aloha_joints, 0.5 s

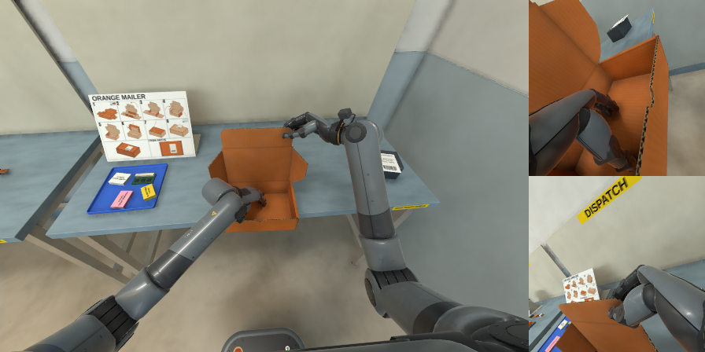R joints 21 13 4 110 58 -69 41, 626 -109 1148, 4 91 -41, 100 -2 6, 3, tips 17 36 123, 24 56 125, 6 54 125, -13 55 121. L joints 18 20 -39 100 28 -62 -3, 533 12 868, 2 0 -100, -66 75 -2, 84, tips 17 3 124, 28 -97 125, 6 -97 125, -17 -97 121. Torso joints 740. Base. Camera 124 -5 1495, 68 -5 -73, -7 -100 0
[0.310, 0.343, -0.684, 1.753, 0.484, -1.088, -0.046, 0.87, 0.017, 0.003, 0.124, 0.028, -0.097, 0.125, 0.006, -0.097, 0.125, -0.017, -0.097, 0.121, 0.375, 0.231, 0.069, 1.921, 1.004, -1.202, 0.717, 0.03, 0.017, 0.036, 0.123, 0.024, 0.056, 0.125, 0.006, 0.054, 0.125, -0.013, 0.055, 0.121, 0.740, 0.000, 0.000, 0.000]

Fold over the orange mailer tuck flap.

[0.306, 0.336, -0.692, 1.708, 0.493, -1.051, -0.062, 0.72, 0.020, -0.009, 0.125, 0.028, -0.096, 0.125, 0.006, -0.102, 0.125, -0.018, -0.097, 0.121, 0.232, 0.241, 0.042, 1.987, 1.147, -0.925, 0.347, 0.00, 0.020, 0.061, 0.114, 0.023, 0.041, 0.119, 0.006, 0.046, 0.121, -0.013, 0.049, 0.121, 0.740, 0.000, 0.000, 0.000]
